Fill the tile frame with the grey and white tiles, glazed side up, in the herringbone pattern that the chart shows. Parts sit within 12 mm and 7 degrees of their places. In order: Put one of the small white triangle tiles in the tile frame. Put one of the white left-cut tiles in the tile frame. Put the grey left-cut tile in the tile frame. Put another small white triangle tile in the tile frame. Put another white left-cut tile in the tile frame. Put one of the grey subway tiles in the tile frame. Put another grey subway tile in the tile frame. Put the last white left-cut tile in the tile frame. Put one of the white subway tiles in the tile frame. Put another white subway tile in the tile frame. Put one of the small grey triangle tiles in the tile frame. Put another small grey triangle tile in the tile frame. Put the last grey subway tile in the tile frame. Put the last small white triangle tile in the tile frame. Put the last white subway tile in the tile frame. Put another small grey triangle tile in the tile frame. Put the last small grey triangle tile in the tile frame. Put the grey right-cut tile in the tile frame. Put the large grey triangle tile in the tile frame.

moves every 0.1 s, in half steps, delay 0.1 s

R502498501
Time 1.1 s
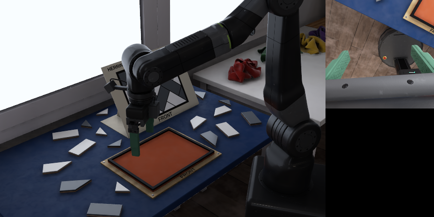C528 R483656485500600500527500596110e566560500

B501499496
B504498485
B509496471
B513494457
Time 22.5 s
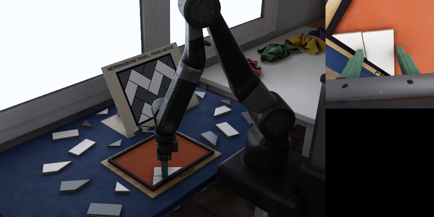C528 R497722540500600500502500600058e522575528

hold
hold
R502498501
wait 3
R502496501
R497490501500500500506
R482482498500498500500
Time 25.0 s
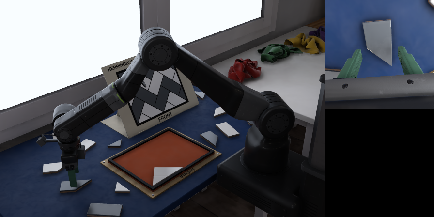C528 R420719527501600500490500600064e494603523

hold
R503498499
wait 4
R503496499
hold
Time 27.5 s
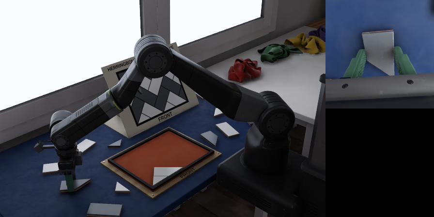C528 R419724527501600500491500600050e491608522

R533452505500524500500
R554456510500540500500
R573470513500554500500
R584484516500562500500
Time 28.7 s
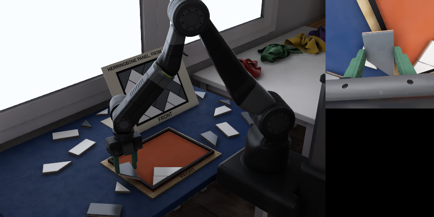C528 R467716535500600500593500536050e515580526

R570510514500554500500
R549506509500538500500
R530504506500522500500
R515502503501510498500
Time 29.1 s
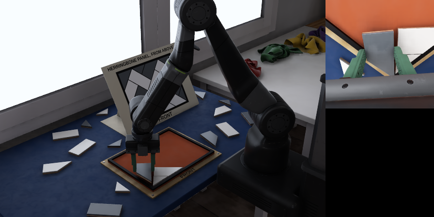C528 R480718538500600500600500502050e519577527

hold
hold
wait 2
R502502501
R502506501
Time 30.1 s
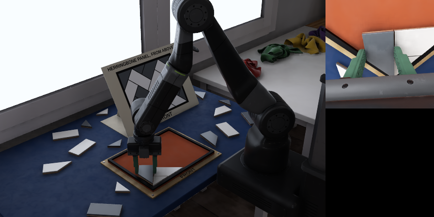C528 R480721538500600500600500499050e517578527

R505502496500500500508
hold
hold
hold
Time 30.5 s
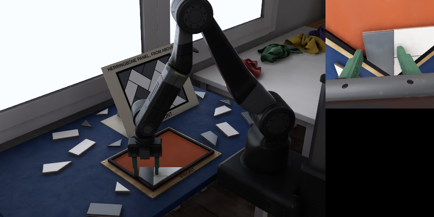C528 R481722538500600500600500499058e517578527

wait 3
R500496500
R498492499500496500490
R488488489500484500500
R471484478500470500500
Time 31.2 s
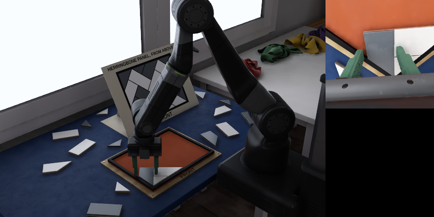C528 R481721537500600500600500500058e518578527

R450488463500450500500
R435494453500432500500
R430500450500428500500
R435502453500434500500
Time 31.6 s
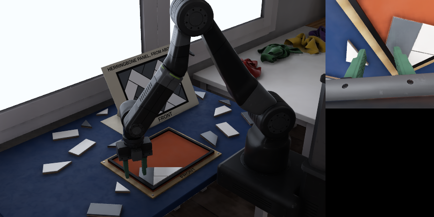C528 R470719530500600500593500536048e516580523

R455502467498452499500
R475500480497472501500
R488498492499488502500
hold
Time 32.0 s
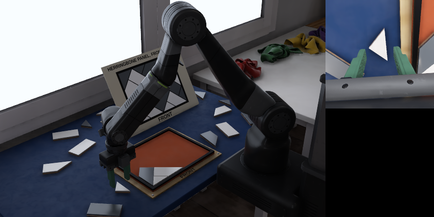C528 R459719522501600500574500568048e511584519

hold
hold
R502510501500500500500
R502522501
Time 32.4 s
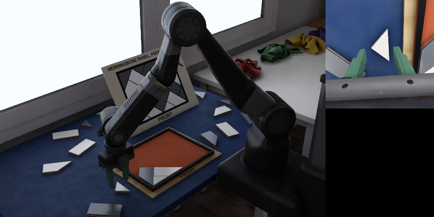C528 R459719522500600500573500569048e511584519

R502526501
R503524499
R503516499
R502508501500498500482
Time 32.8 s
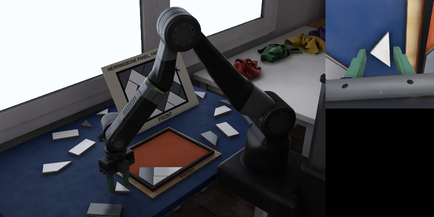C528 R459725522501600500573500569048e508587518

hold
hold
hold
hold
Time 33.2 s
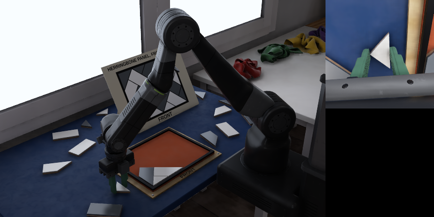C528 R459726522501600500572499569034e507588518

hold
R503498499499500502495
R503490499
R505478503500504500500
R518462510500512500500
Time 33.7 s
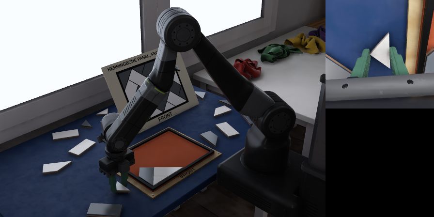C528 R459724522500600500572500569034e508588518

R531454519500522500500
R550458529500536500500
R567472541501550498500
R578486546501560498500
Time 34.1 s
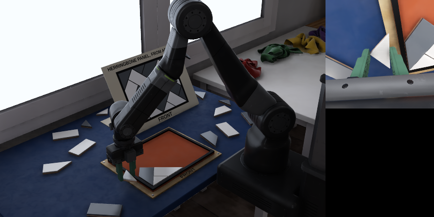C528 R467716527500600500586500552034e516580521

R583496549500564500500
R586498551500564500500
R585498553500564500500
R584500550500564500500
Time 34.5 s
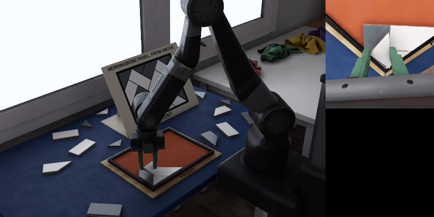C528 R485715538500600500600500506034e524574527

R584504550501564498500
R584508550501566498500
R584510550500564500500
R577512547502558501500
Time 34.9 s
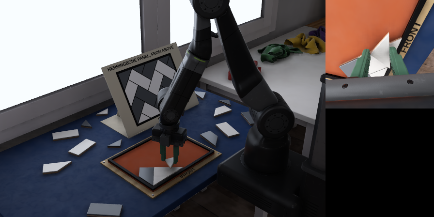C528 R504716549500600499590500457034e529570533

R565512539501548498500
R545508526501534498500
R528504516500522500500
R514502507500510500500
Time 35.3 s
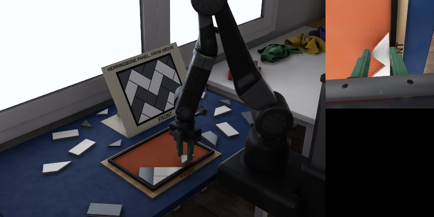C528 R516719556500600500572500430034e529570539

R505500503
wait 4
R500500500
hold
R500500500
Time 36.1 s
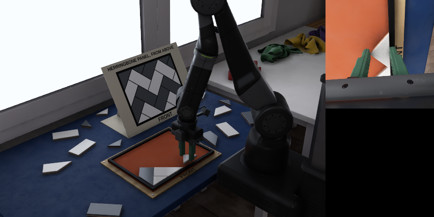C528 R517719557500600500570500429034e529570540

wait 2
R502502501
R502506501
R502508501
R502510501
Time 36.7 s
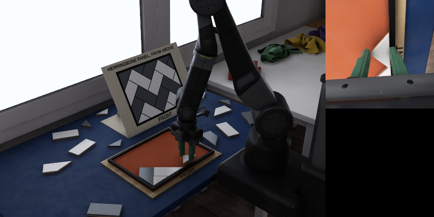C528 R516720557500600500570500429034e528571540

R503510499
R501508498
R501506498
R503504499
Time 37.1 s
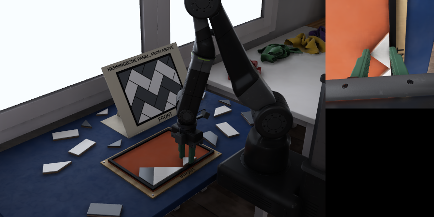C528 R517722557500600500570500429034e525572540

R503502499500498500510
R503500499500498500508
hold
hold
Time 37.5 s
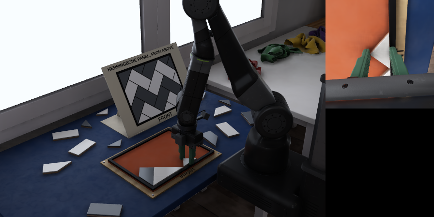C528 R517722556500600500571499429034e524573540

hold
hold
hold
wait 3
R502494501
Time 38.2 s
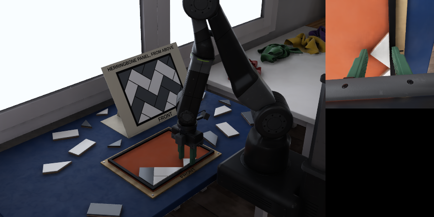C528 R517722556500600500571499429042e524573540

R502488504500502500522
R509480518
R517474538500502500500
R530478566500504500500
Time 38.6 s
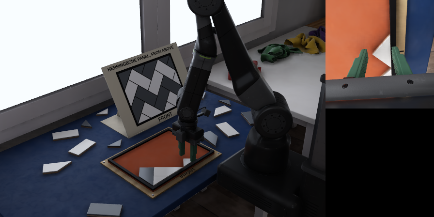C528 R518719559500600500570500428042e527571541

R540484587500506500500
R545492601500506500500
R547498609502506501500
R547500612503506499500
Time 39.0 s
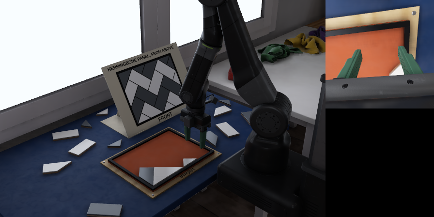C528 R526716579500600499567499426064e535568555

R550500611501506498500
R550500611501508498500
R550500611503508499500
R548500610503506499500
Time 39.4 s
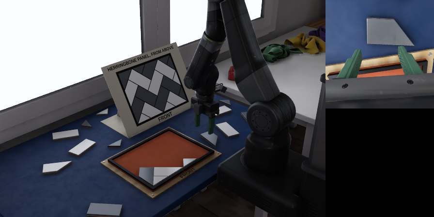C528 R537716603500600499563499422064e543570572

R548500610501506498500
R548502610501506498500
R548504610503506499500
R548506610503508499500
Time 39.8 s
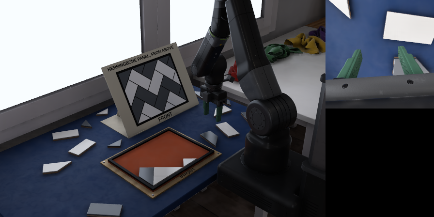C528 R548717627500600499559500419064e551573587

R547508609501508498500
R543508600501506498500
R538508584501504498500
R526506558
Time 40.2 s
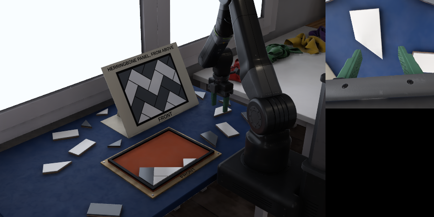C528 R558718650500600499555500416064e557580600

R515502535502502501500
R507500514
hold
R498498499501500498500
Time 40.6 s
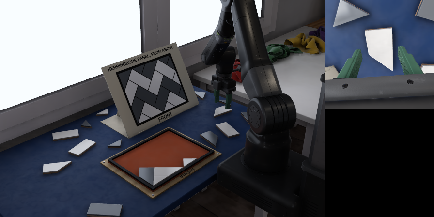C528 R561719657499600500554500416064e560584606

hold
hold
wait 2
R501498496
R500498493
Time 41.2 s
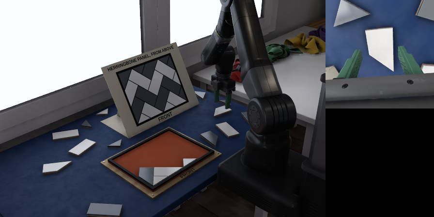C528 R560719657500600500554500416064e560584606

hold
R499498497
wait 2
R501508498
R501520498
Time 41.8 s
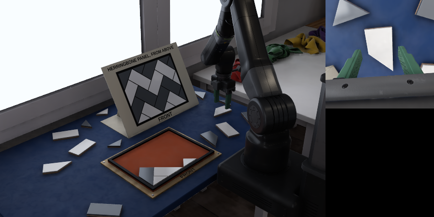C528 R560719657500600500554500416064e560583605

R499526497
R501524496
R499514497
R501506498500500500481
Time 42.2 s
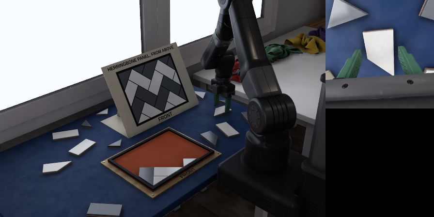C528 R560725657500600500554500416064e559587609

hold
hold
hold
hold
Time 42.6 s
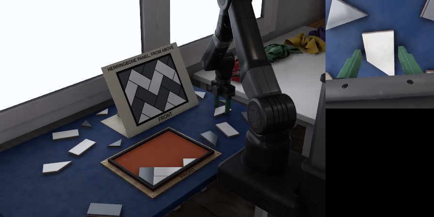C528 R560726657500600500554500416064e559587609

hold
R499496497
R499488497500500500494
R499478494500496500500
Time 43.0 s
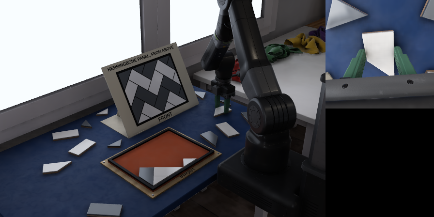C528 R560725657500600500554500416050e559587609

R494464481500488500500
R486452467502476501500
R478458447500458500500
R472472428500444500500
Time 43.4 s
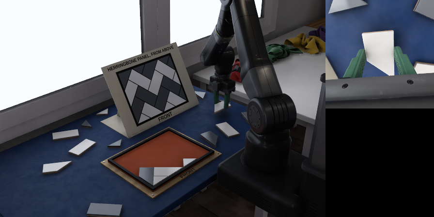C528 R558717652500600500565500424050e559582603

R467486417500436500500
R466494411500430500500
R464498410500428500500
R464498410499428502500
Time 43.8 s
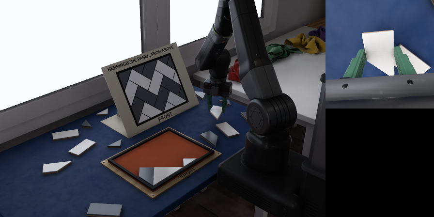C528 R551715634500600501594500465050e555575592

R464498410497428501500
R464498410498428499500
R464498410500430500500
R464498410499430502500
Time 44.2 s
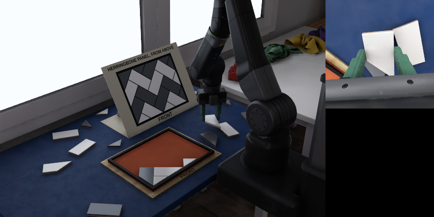C528 R543715614501600500598499520050e550571581

R464498410499428502500
R464500410500428500500
R464502410500428500500
R464502410497428501500
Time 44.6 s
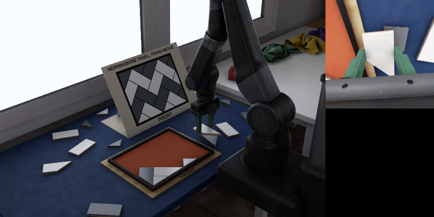C528 R535715595501600501573499568050e544568569

R464506410497430501500
R465510413499430502500
R469514421499436502500
R474512432499446502500
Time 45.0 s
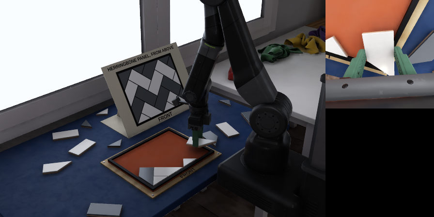C528 R527717576500600501527499596050e536568556

R479508452500462500500
R489506470498476499500
R495502487
hold
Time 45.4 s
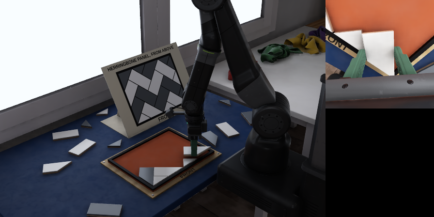C528 R523719566501600500501500600050e531569548

hold
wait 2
R502500501
R501502503
hold
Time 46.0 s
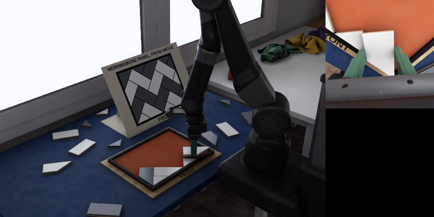C528 R523718566500600500502500600050e531569548

hold
R502498501
hold
hold
R501504498500498500500
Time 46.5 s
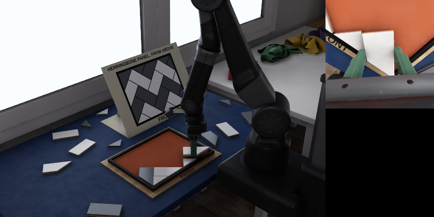C528 R523719567500600500502500600050e531570548

R501508498
R502508501
R502508501
R503508499
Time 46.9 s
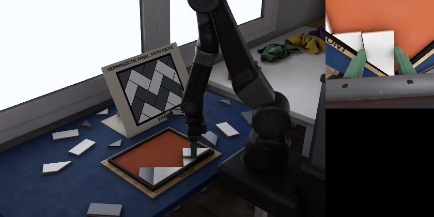C528 R523720567500600500501500600050e529571549

R502506497502500501510
R503502499502500501508
R503500499
hold
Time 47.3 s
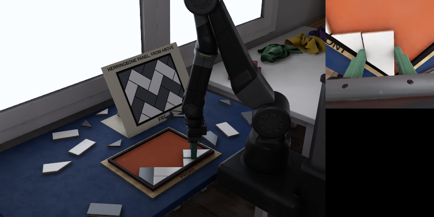C528 R523722566500600501501499600050e526572549

hold
hold
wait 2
R502494501
R505488503500502500506
